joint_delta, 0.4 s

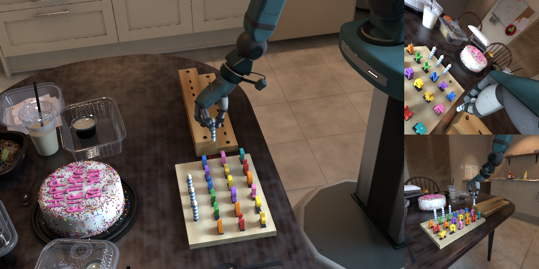R joints 2 33 126 -17 0, 551 -3 135, 0 0 -100, 100 -4 0, 4, tips 15 35 125, 22 53 126, 4 56 126. Torso joints 664. Base. Camera 909 1052 1016, -23 -74 -63, -94 34 -6

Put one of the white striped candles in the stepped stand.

R551499590416499496t500504499i499498499m500499499
